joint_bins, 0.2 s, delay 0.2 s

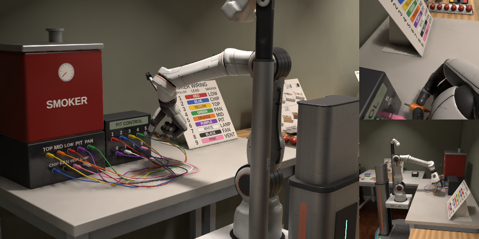R joints -5 -10 116 -51 65 110, 589 -42 96, 53 21 -82, -5 -96 -27, 0, tips 25 52 154, 26 79 156, 10 64 89, -14 60 80, -31 59 72. Torso joints 350. Base. Camera -844 1197 522, 71 -68 -18, -69 -72 0

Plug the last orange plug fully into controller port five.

128 128 128 128 128 128 0 128 126 129 128 129 129 128 128 128 128 128 128 128 128 128 128 128 128 128
